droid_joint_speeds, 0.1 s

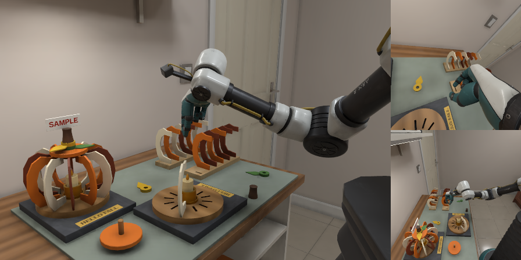R joints 14 44 105 10 -97 75, 457 -525 195, 17 2 -98, 33 -94 4, 6, tips 15 32 124, 16 62 125, 6 44 74, -10 40 66, -21 40 59. Torso joints 449. Base. Camera 279 320 422, 17 -95 -25, -98 -17 1

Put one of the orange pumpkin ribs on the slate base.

[0.30, -0.11, -0.52, -0.35, -0.13, 0.25, 0.93, 0.000, 0.000, 0.000, 0.000, 0.000, 0.000, 0.000, 0.000, 0.000, 0.000, 0.000, 0.000, 0.000, 0.000, 0.000, 0.000, 0.000, 0.000, 0.00]
